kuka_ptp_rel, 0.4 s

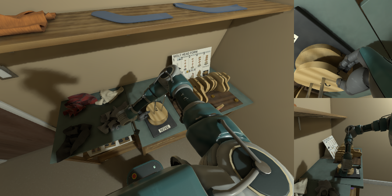R joints 78 15 -128 97 54 -91 -1, 438 -151 75, 26 -94 -22, 13 26 -96, 11, tips 13 33 124, 25 57 126, 7 60 126, -11 43 56, -22 42 51. Torso joints 806. Base. Head -20 53. Camera 124 -28 719, 56 -20 -80, -34 -94 0

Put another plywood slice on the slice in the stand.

PTP_REL {A1 0.05, A2 2.87, A3 2.20, A4 1.61, A5 -0.41, A6 3.40, A7 -1.40}
GRIP(13.8)
SET_thumb({thumb_x -4.2, thumb_y -18.1, thumb_z 5.4})
SET_index({index_x 2.2, index_y 11.2, index_z 3.6})
SET_middle({middle_x 0.9, middle_y 13.3, middle_z 5.5})
